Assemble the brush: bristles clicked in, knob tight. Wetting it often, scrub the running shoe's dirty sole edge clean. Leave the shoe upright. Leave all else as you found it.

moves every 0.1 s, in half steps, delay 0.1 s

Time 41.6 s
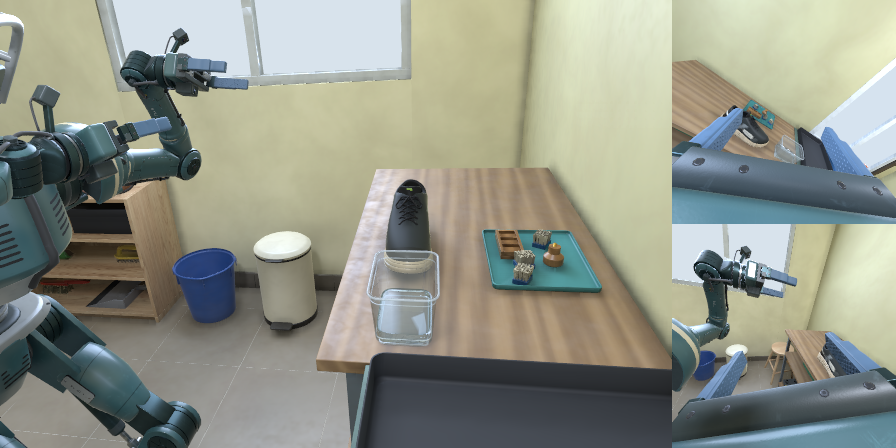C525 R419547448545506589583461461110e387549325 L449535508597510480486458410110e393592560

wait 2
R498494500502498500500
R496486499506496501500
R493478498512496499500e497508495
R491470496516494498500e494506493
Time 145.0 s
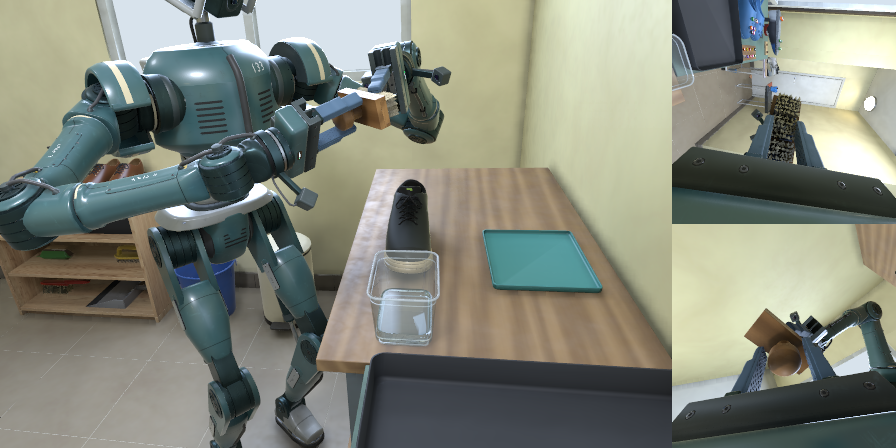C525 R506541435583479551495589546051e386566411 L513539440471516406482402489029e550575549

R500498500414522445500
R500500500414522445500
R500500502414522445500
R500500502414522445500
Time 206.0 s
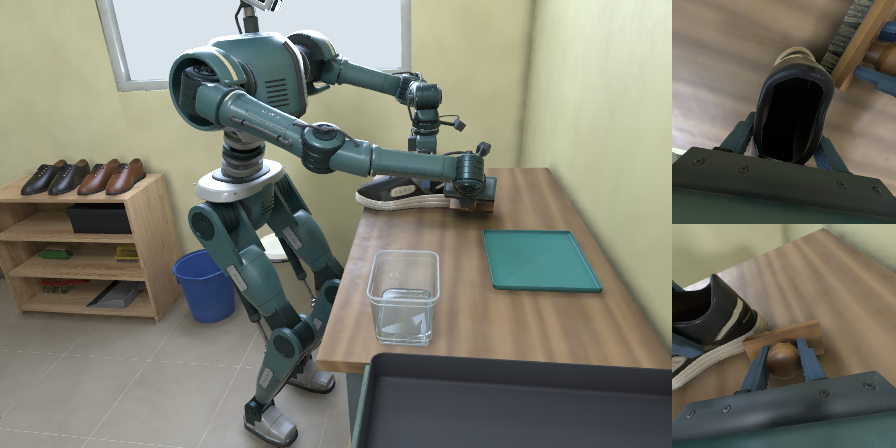C525 R575620529527561574593503463037e487572489 L550615551499600501485501401069e553569626

R432502515
R414504519502498501500
R398506521
R397502515502498501500
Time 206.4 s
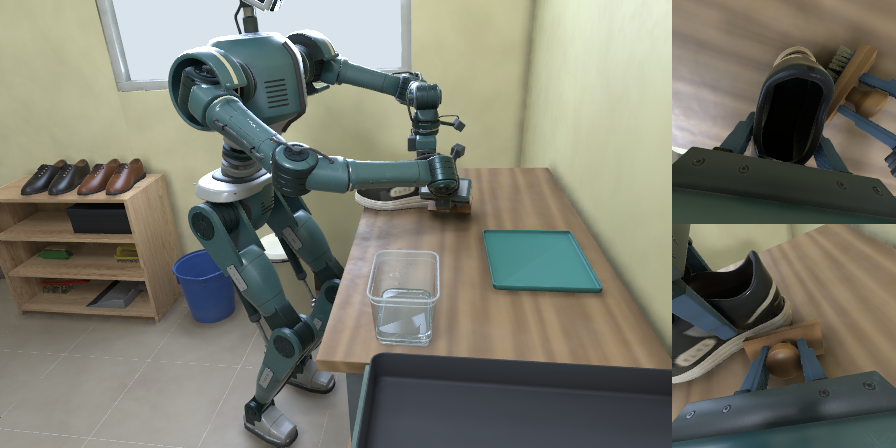C525 R559621531527561574593503464037e471577474 L550615552499600501485501401069e553568626

R397500509495500503500
R398498511483498508500e447466445
R402496514480496509500
R408498519487498507500
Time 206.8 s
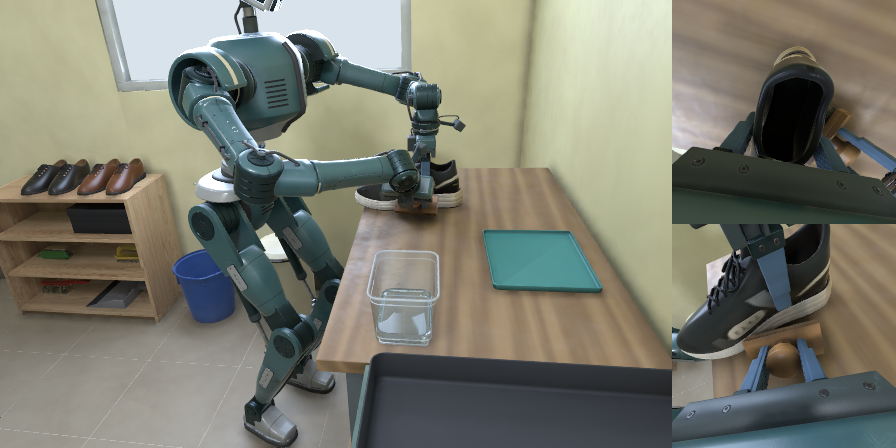C525 R539620532526570567593502463037e458571461 L550615552499600502483501401069e553568626

R446500515497498505500
R514502505505498503500
R567504498514498499500
R592506498523502492500
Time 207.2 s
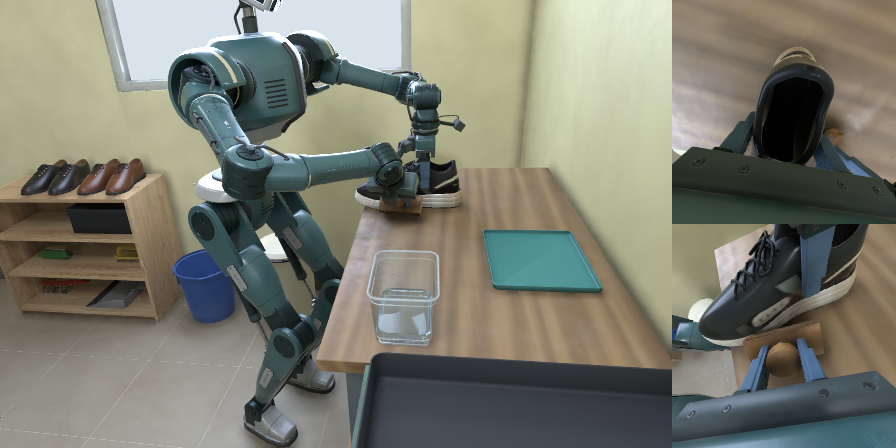C525 R538620532523569568593504465037e459572462 L550615552500600502482502402069e553568626

R598506498522502490500
R603504499
R606502496503504497500
R608498494501504498500
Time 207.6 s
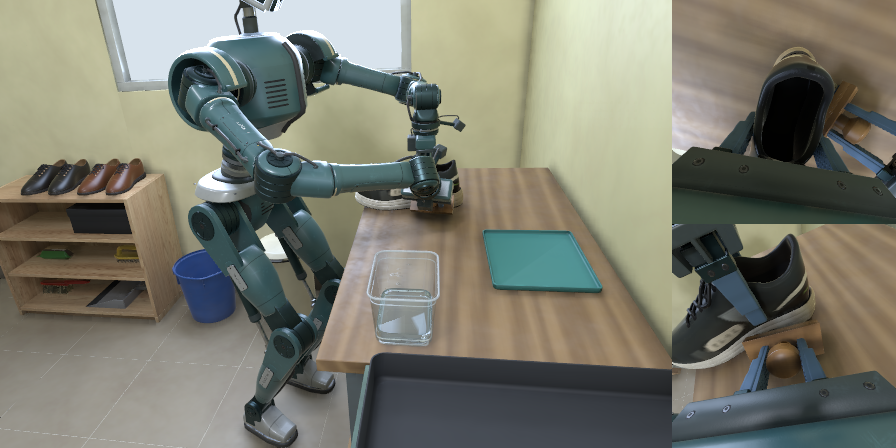C525 R559621531525561575594504465037e473576474 L550615552500600501484501401070e553568626

R593496492503504497500
R577494493
R567494496
R545496499
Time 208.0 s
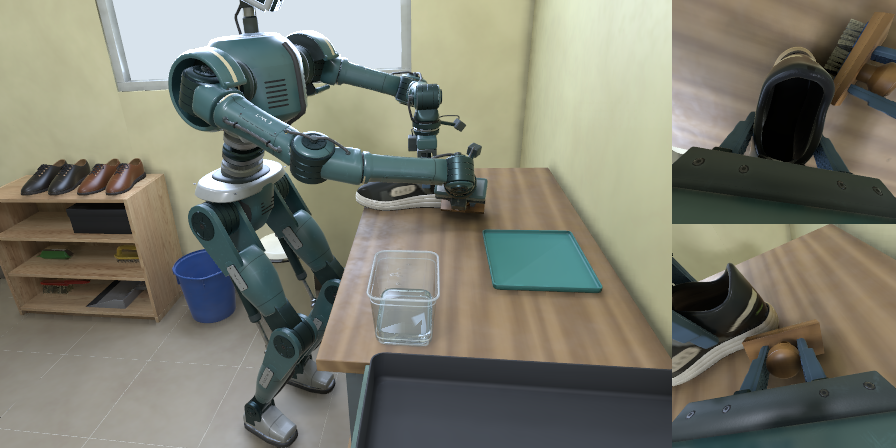C525 R575620529526561575593504465037e488572490 L551615552500600501486501401070e553568626

R500498502
R465498507
R443502510
R424504517502498500500
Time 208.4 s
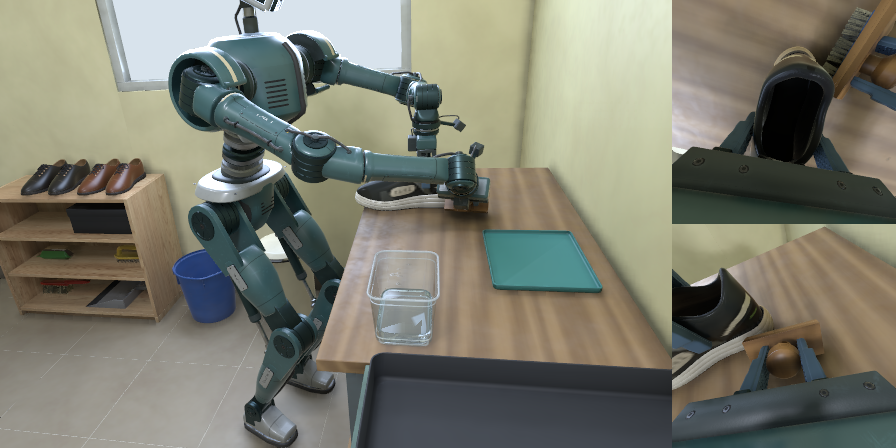C525 R571620529528561574593503463037e482574483 L550615552499600501486501401069e553569626

R404504521
R395502518500498502500
R396500511499498504500
R400500510489498507500
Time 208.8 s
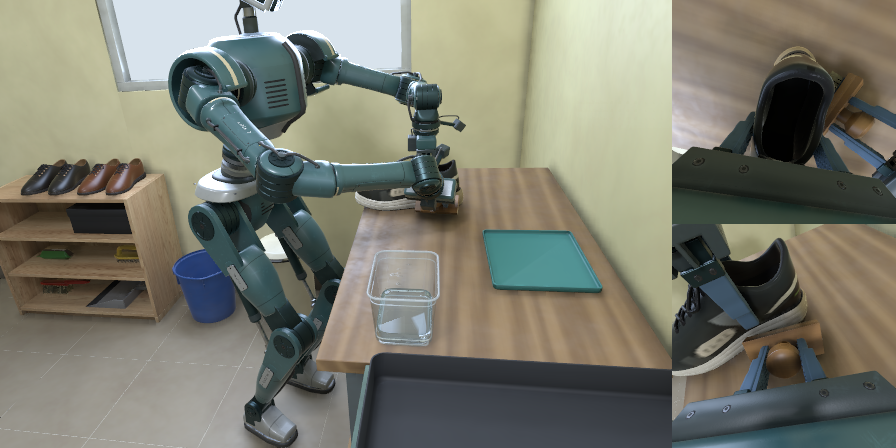C525 R554621531528562573593502463037e469576471 L550615552499600501485501401069e553569626

R402498512482498509500e453462452
R413498513483498508500
R427500514491498506500
R454502513
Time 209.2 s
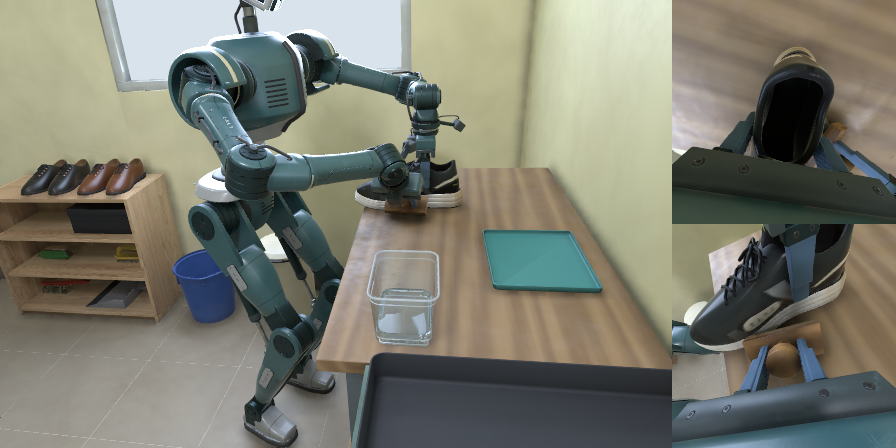C525 R535620532525572565593502462037e458570461 L550615552500600502483502402069e553568626

R480502509
hold
R498502507502498501500
hold
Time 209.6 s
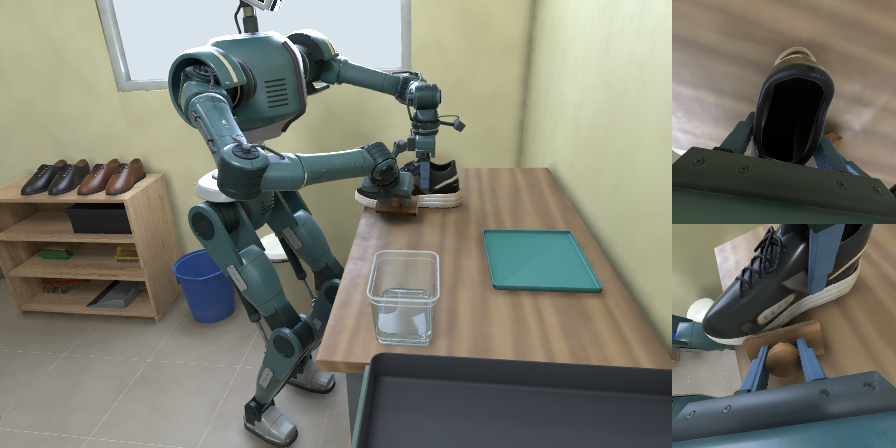C525 R532620533524572565593502463037e455569459 L550615552500600502482502402069e553568626

R497500505
R493494496
R489486482
R488470462500502502500
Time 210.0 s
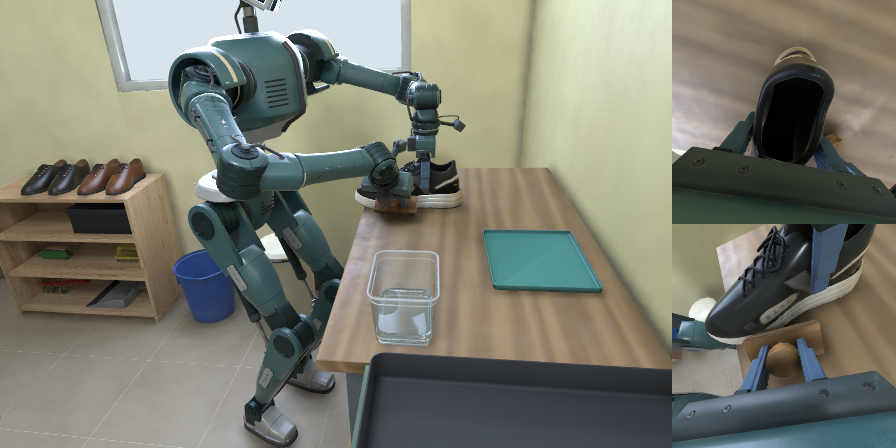C525 R530619532523572565593503464037e453569458 L550615551499600500484500401070e553568626

R488454441499506502500
R490440433499512502500
R493430432497520505500
R495424431496524507500 L500500498500502500500
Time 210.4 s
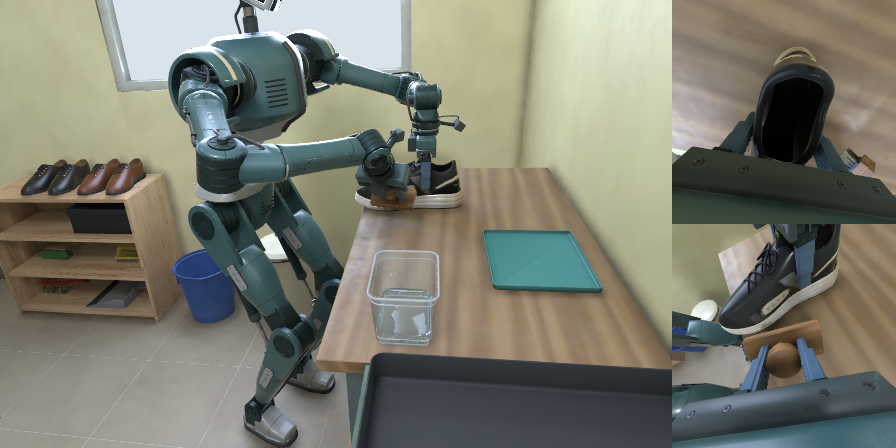C525 R528607518527574562589505455037e445561453 L550615551499600500485500401070e553568626

R497422431496526509500 L499500496500504500500
R499424430496528509500 L496500493500512500500
R501428428494528508500 L495500487500520500500
R500440424494530508500 L494500485500526500500
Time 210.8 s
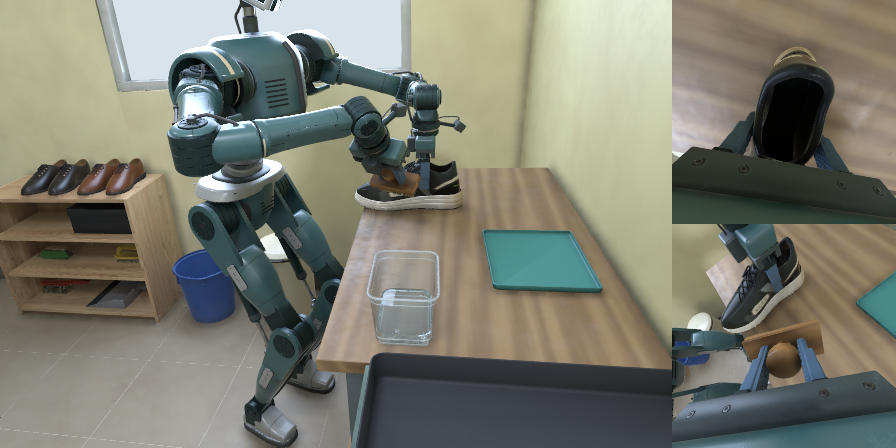C525 R527590503534578553578508438037e437552450 L550615549500600500476500403070e553568624

R499456420494532510500 L492500485500530500500
R498474418494534510500e474470494 L489500490500532500500
R497484414494534510500 L488500495500530500500
R497488412494534510500 L490500500500524500500
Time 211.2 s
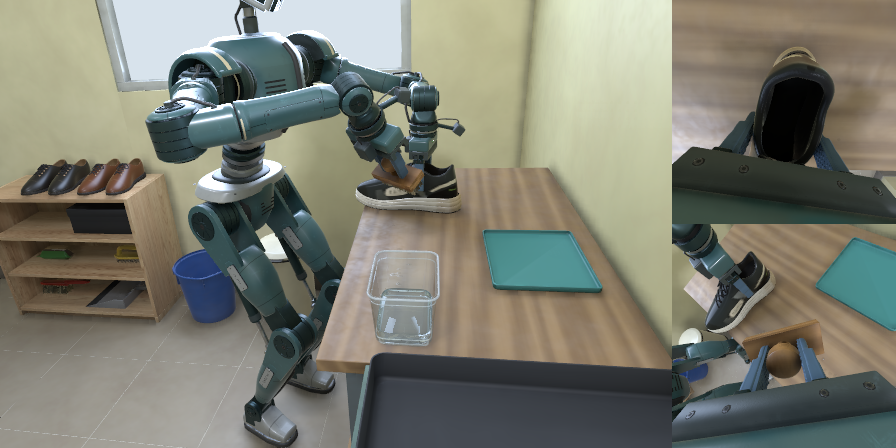C525 R527584487540582542562510422037e433547448 L548615547500600500458500409070e553568622

R497492412492534510500 L494500501500516500500
R497498412492536510500 L498500500
R497502412492536510500
R497506412492534510500
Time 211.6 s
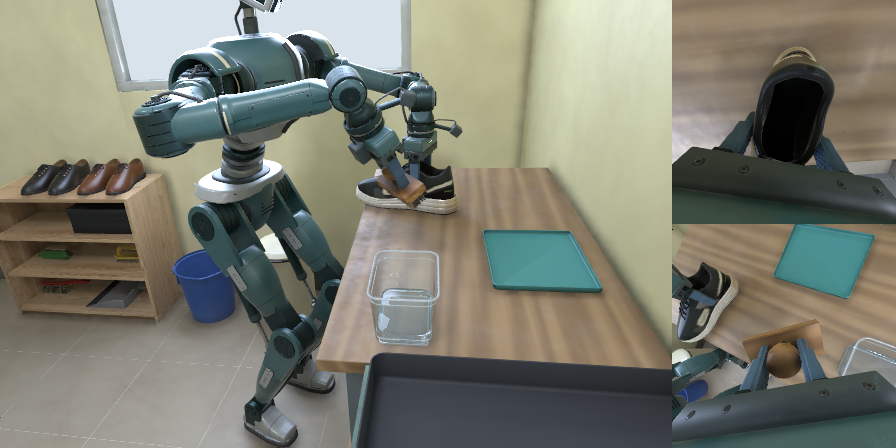C525 R525583466542587525535510407037e428544448 L547615547500600500449500414070e553568622

R496508410494534510500
R494510411494534510500
R495508413492536510500
R495510413492536510500
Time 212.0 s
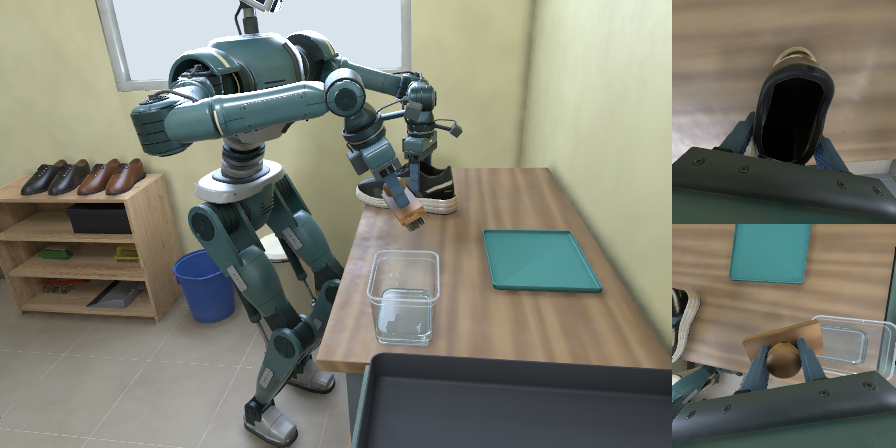C525 R524585447540591511509508401037e428544448 L547615547500600500449500414070e553568622

R495510413492534510500
R494510417494532510500e517492502
R494510425494530510500e519490502
R496508441494524508500
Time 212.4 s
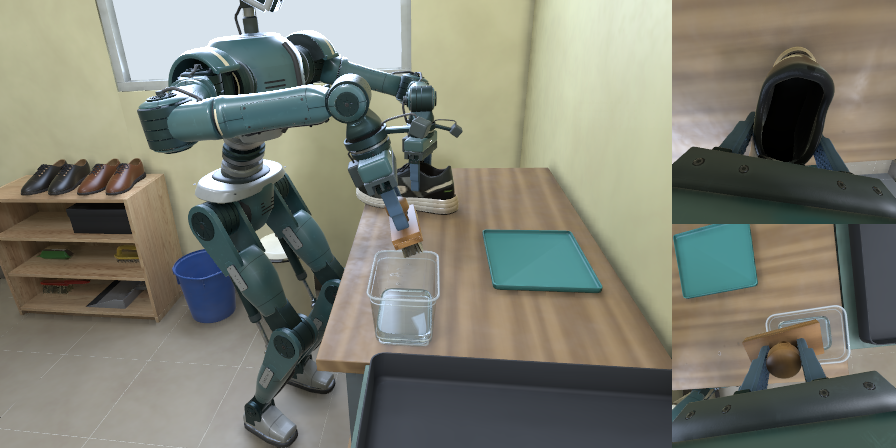C525 R522587429534594498485503401037e432542448 L547615547500600500449500414070e553567622

R497506462497516505500
R498502482
R499498494498502500500
R500498500
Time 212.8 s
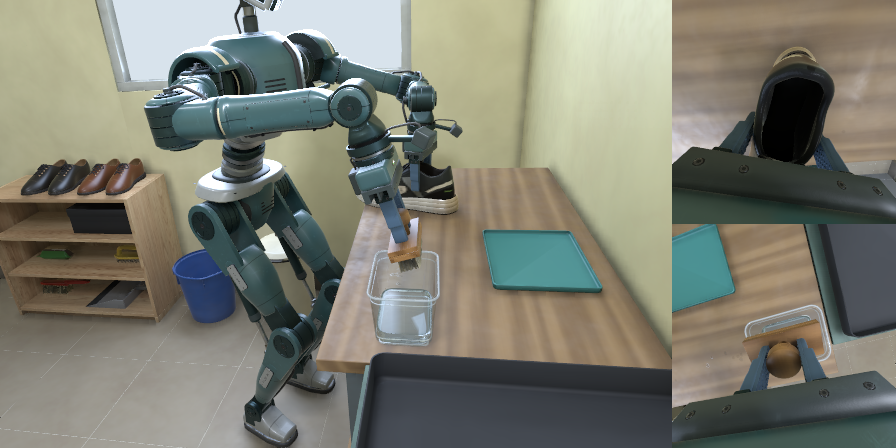C525 R522588423531595494477502403037e433542448 L547615547500600500449500414070e553567622

hold
R500502502
R500514502
R500532500
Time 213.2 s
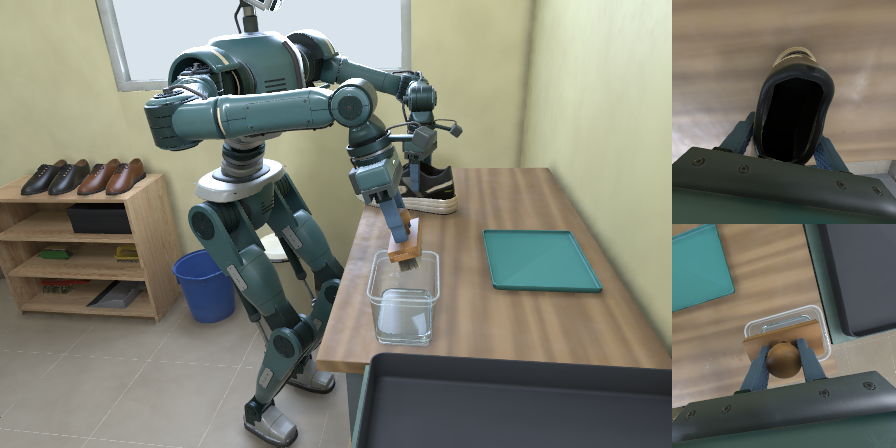C525 R522589424531595494477501403037e433543448 L547615547500600500449500414070e553567622

R500562498
R498584500502500500500
R498596500502500501500
R500592500
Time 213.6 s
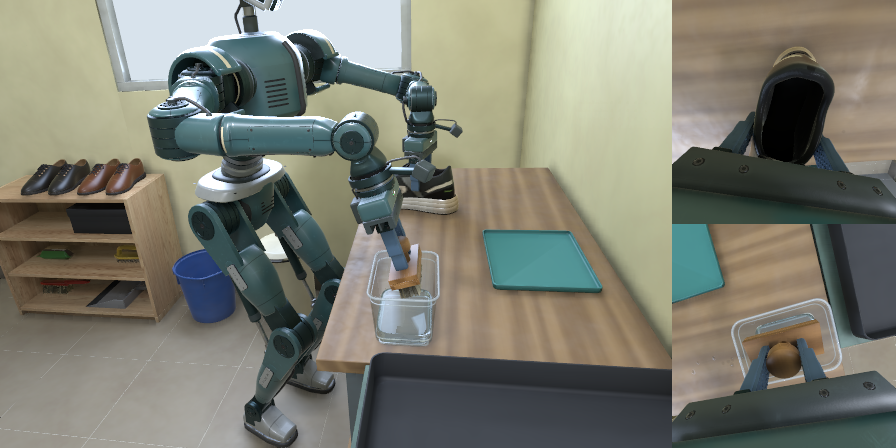C525 R522603423531595494477502403037e433547448 L547615547500600500449500414070e553567622

R500576502
R500556502
R500532500
hold
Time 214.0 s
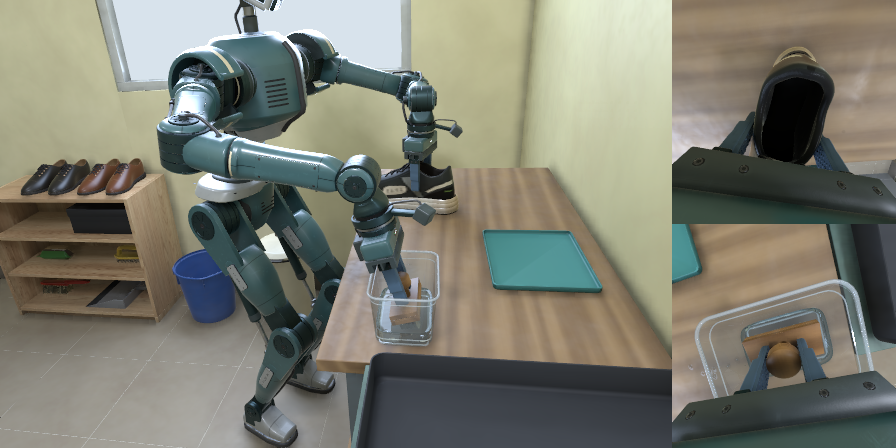C525 R522618424530595494477502403037e435553449 L547615547500600500449500414070e553567622

R498490500
R498474500
R500462500
R502460500
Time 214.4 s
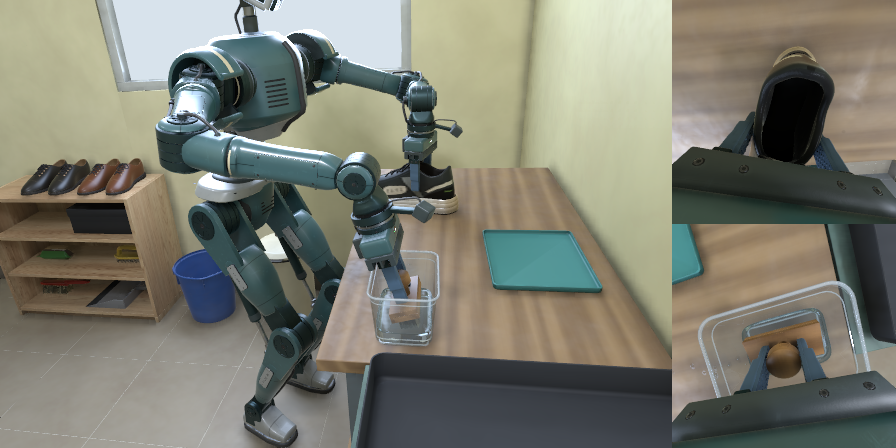C525 R522614424530595494477501403037e434552449 L547615547500600500449500414070e553567622

R500462500
R500464500
R500466500
R500466500
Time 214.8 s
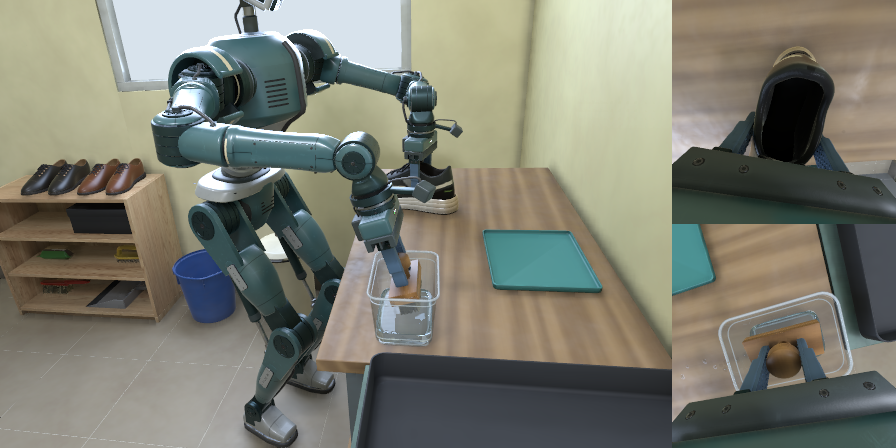C525 R522606424530595494477502403037e434549449 L547615547500600500449500414070e553567622

R500464500e498480499
R500460500500500498500
R500456500
R500452500
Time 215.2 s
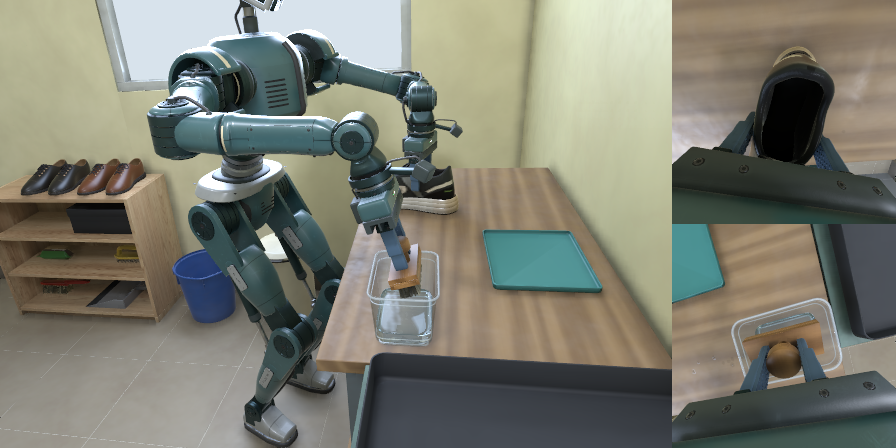C525 R522598424531595494477502403037e433545448 L547615547500600501449500414070e553567622

R501452506500498500500
R501454514501494498500
R504464532502486493500
R504472550506478490500
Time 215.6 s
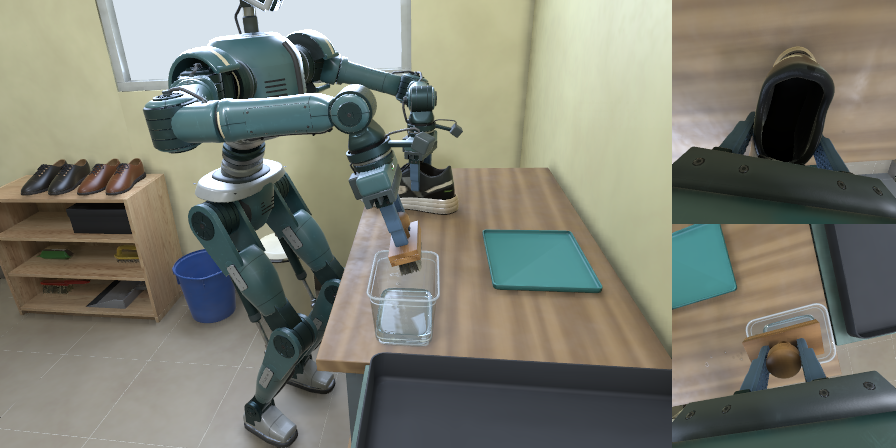C525 R522589426533594496480502402037e433543448 L547615547500600501449500414070e553567622

R507482568507472488500
R507486579509468485500
R508488582510466483500
R506488585511466485500
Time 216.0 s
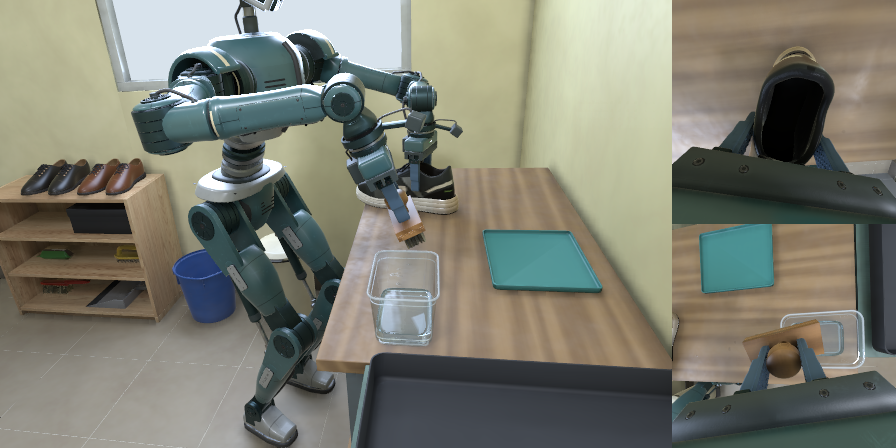C525 R524585443543590511506509401037e427544448 L547615547500600501449500414070e553567622

R506490585511464485500
R506490583511464485500
R506490583511466485500
R504492583511466485500
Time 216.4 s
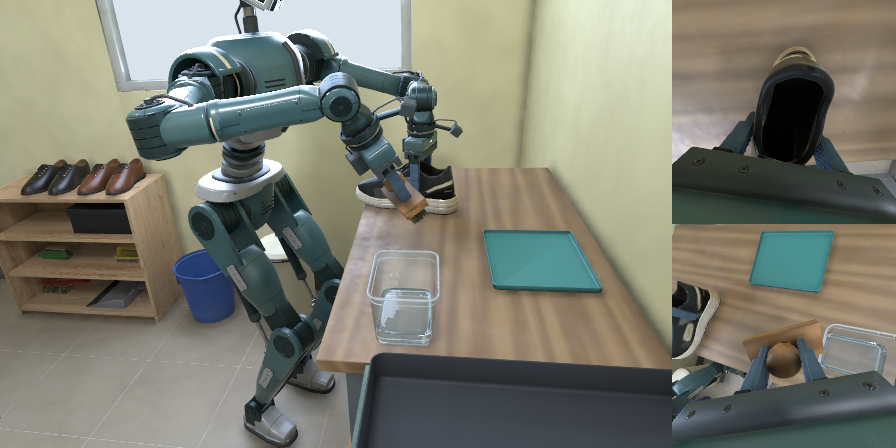C525 R526583461547583529533514406037e425546448 L547615547500600501449500414070e553567622

R504496583511466485500e500506500
R504500583510466483500e506506501
R504506583510466483500
R504512582511466485500
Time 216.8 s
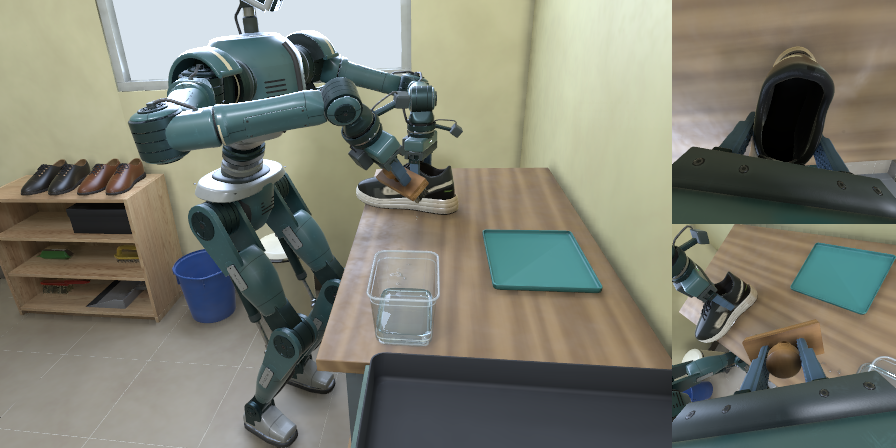C525 R527583479547575546557514419037e426548448 L547615547500600501449500414070e553568622

R504516582509466485500
R501526580509466485500
R500544576509468485500
R501562572509470487500
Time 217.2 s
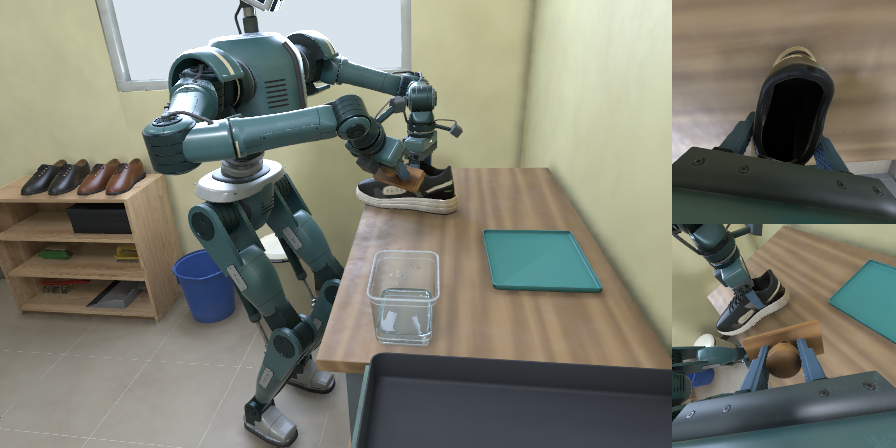C525 R528587494542568560575512434037e430552449 L547615547500600501449500414070e553568622

R500578568509472487500
R500584566509472487500
R501582562507474488500
R500576558505476488500
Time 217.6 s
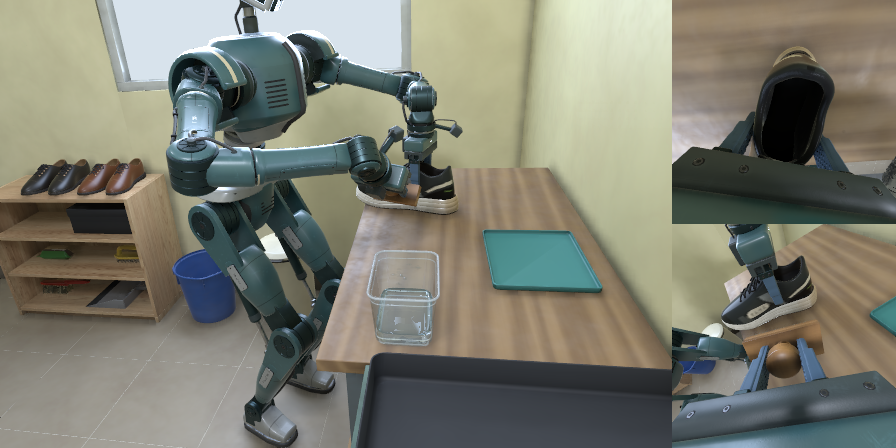C525 R528607511533559574589507455037e438566453 L547615547500600501449500414070e553568622

R500558543504482491500e525534517
R499538529503488495500
R499518513501494498500
hold
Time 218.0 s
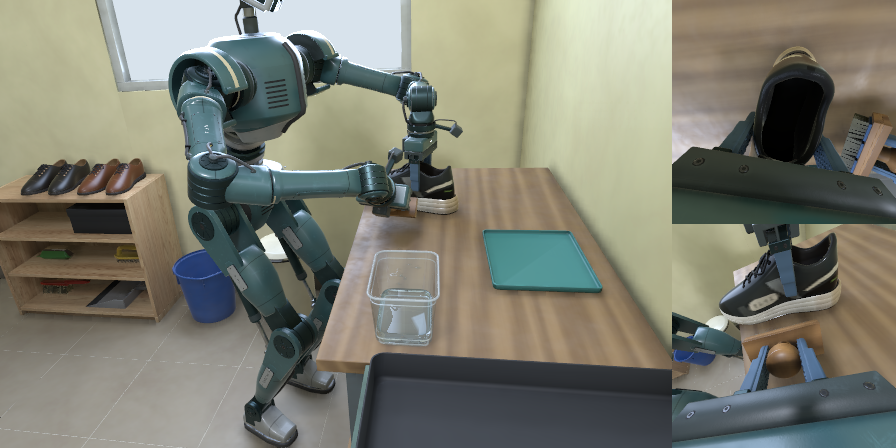C525 R528616518528556578593504464037e442572455 L547615547500600501449500414070e553568622

hold
hold
R519500503 L502500501498494500500
R543502508498500500500 L504500501498488500500
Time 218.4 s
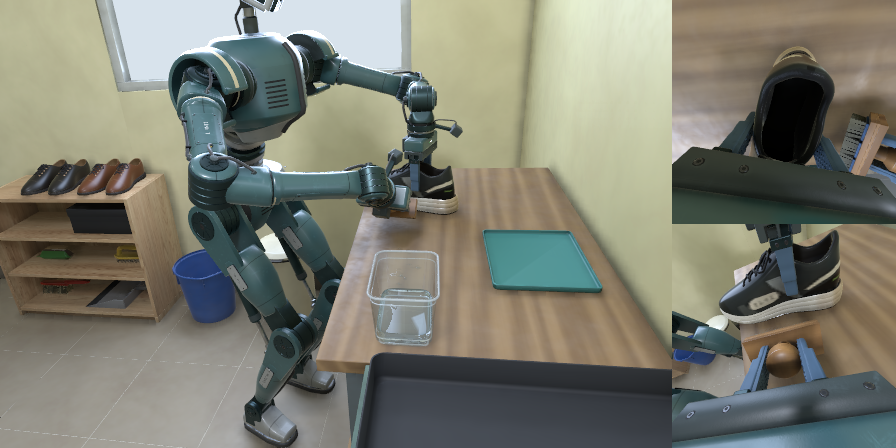C525 R529616517528556578593504464037e442572455 L547615547500600500450500414070e553568622

R571502511496500501500 L506500501500484500500
R585504512494500501500 L506500501500482500500
R592506514494500501500 L506500501500482500500
R585508520496500501500 L507498502500484500500
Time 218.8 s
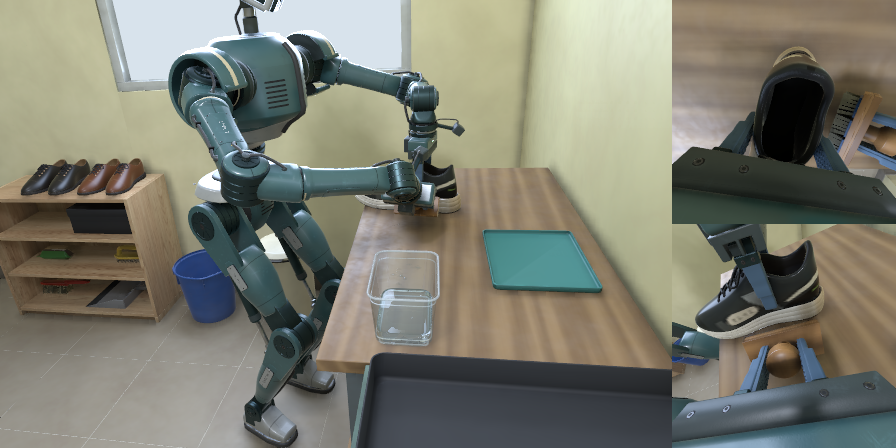C525 R547617520527559576593504464037e460573463 L548615547500600501461500408070e553568622

R563512530498500500500 L504498501498490500500
R540516537498502500500
R521512534
R517506520 L500500498500500500500
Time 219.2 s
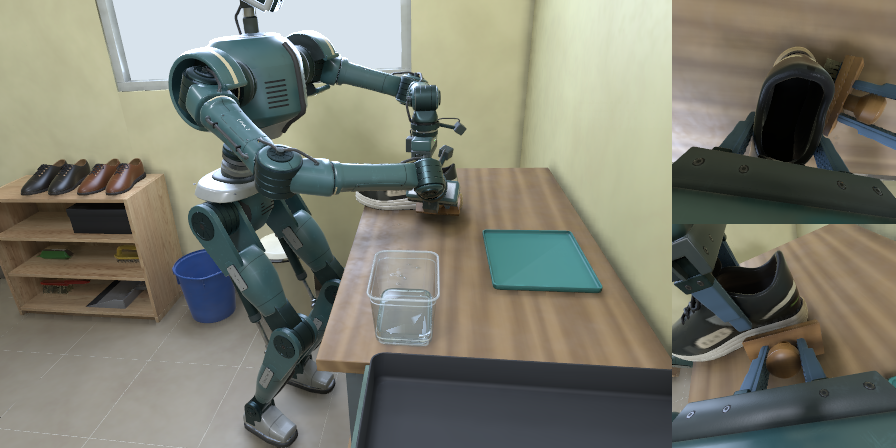C525 R557620527526560575593504464037e470574470 L549615548500600501466500406070e553568623

R544504502
R573502488
R533500500
R460498522
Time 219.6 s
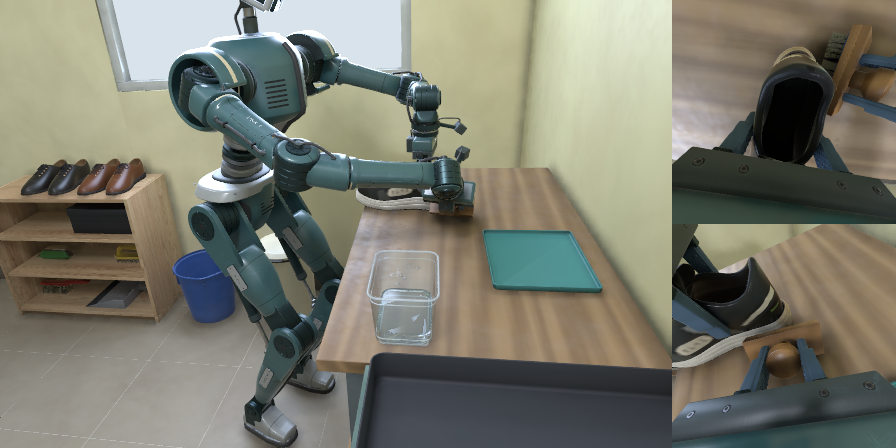C525 R565620525525561575593505465037e477573477 L550615548500600501468501405069e553568623

R413500538
R407500539e433502446
R458500523 L496500493496506499500
R529500499 L496500491496506499500
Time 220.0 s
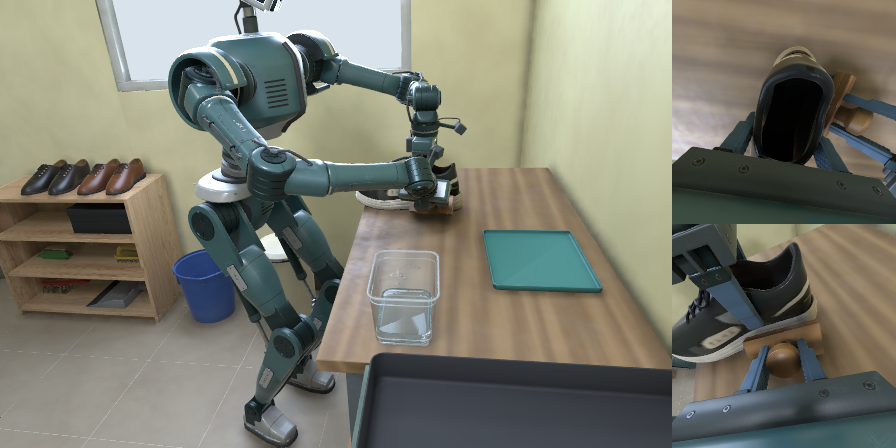C525 R551620529527560575593504463037e465574467 L549615548500600502466502406069e553568623

R551502491
R531498499
hold
hold
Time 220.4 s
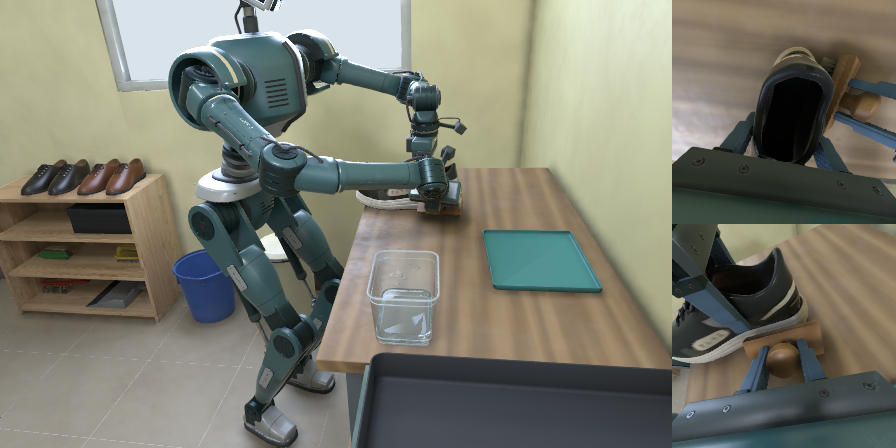C525 R557620527525561575593505465037e471573471 L550615548500600502466502406069e553568622

R543498489
R578498475 L494500491496506501500
R538498488 L496500493496506501500
R466498512 L497500495496506501500
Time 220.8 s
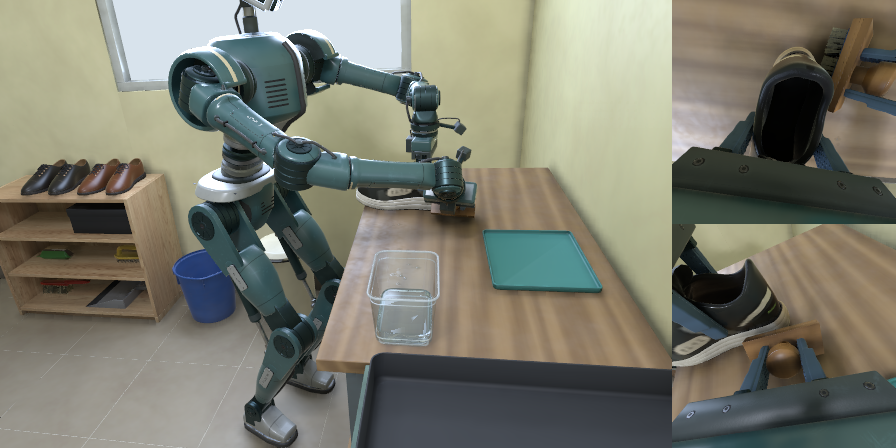C525 R566620524525560576594505465037e477573477 L549615548500600502465502406070e553568622

R418500528 L494500493496506501500
R405500534 L494500493498506500500
R446500522
R516500498 L497500495496506501500
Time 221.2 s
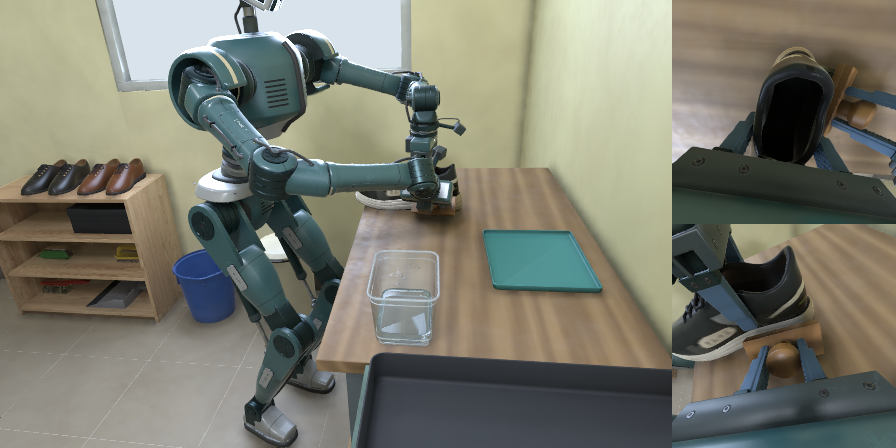C525 R551620528528561574593503462037e465574467 L549615547500600502463501407070e553568622

R549498488
R533498494
R511498501 L497500495498504500500
hold
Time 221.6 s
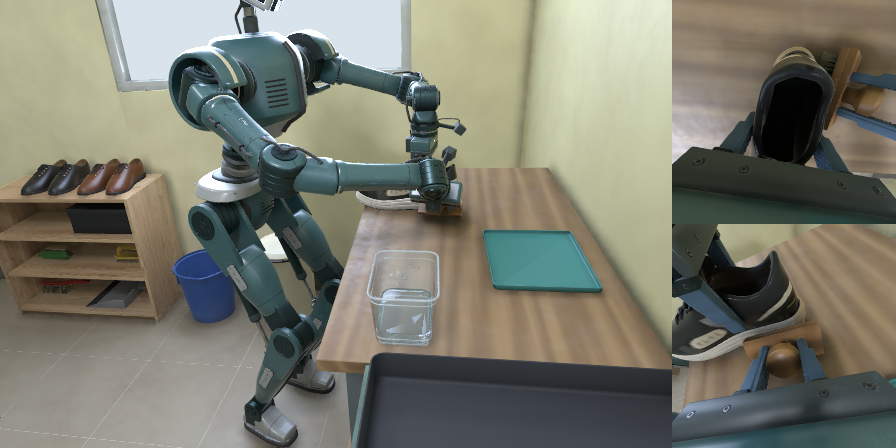C525 R557620526526561575593505464037e471574471 L549615547500600501462501407069e553568622

hold
R541498490
R577498477 L495500495498506500500
R541498490
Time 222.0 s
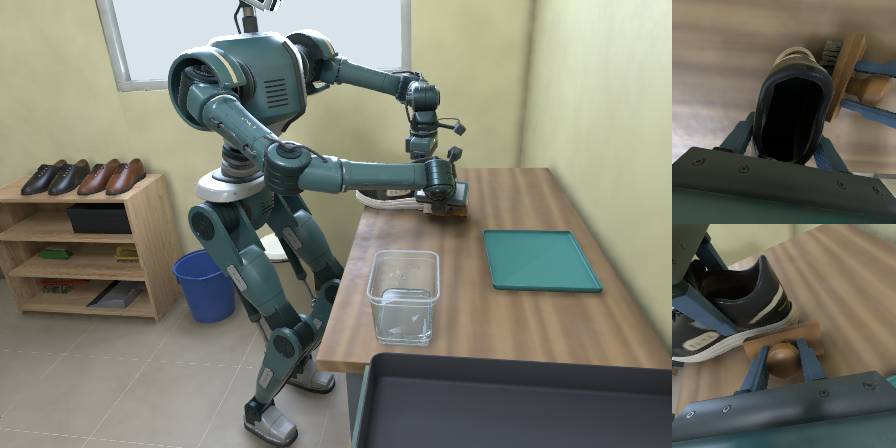C525 R563620524526560575593505464037e473574473 L549615547500600501462501407069e553568622

R468500514 L495500497498506500500
R421500530 L495500497498506500500
R407500533 L495500495498506500500
R440500523e456500465 L497500497498506500500
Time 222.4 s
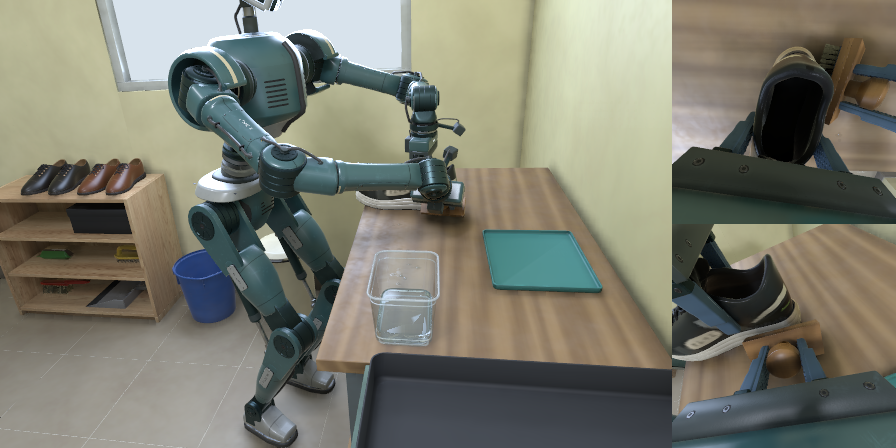C525 R556620525528561575593503463037e471574471 L549615547500600501460501408069e553568622

R508500500e514496507 L497500497498506500500
R565500480 L497500497498506500500
R588498474
R577498477 L495500497498506500500
